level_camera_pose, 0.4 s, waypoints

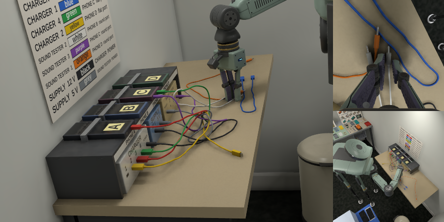R 122 541 1371, 0 100 0, 64 0 -77, 15. Base. Camera 1360, -6 38 92, 99 17 0
R530635593500600500564500423015 B500500500

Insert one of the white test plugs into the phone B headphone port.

R530636593500600500564500423000
